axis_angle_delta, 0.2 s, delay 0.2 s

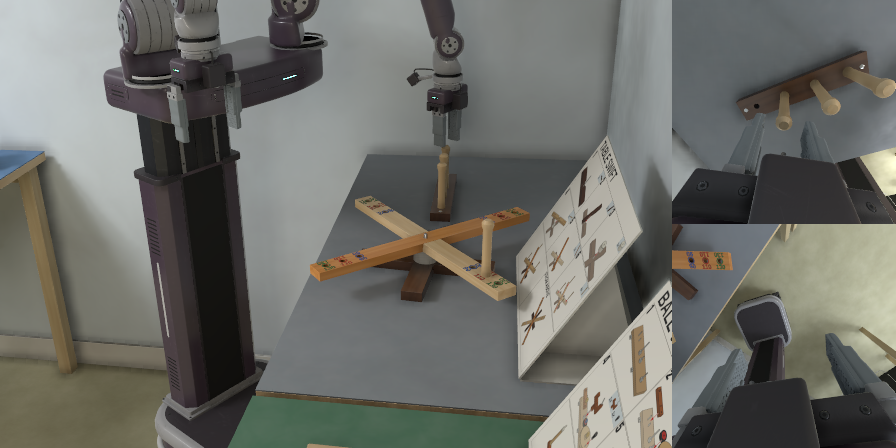R 291 -251 337, 0 0 -100, -10 -99 0, 94. L 309 412 146, 0 0 -100, 0 -100 0, 44. Base. Camera 1361 -1038 739, -64 65 -41, 72 69 -4

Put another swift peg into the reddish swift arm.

right position: 0.0 0.0 0.0; rotation: -0.05 1.00 -0.05 0.1
left position: 0.1 0.0 -3.1; rotation: 0.88 -0.48 0.03 0.2
base: 0.0 0.0 0.0
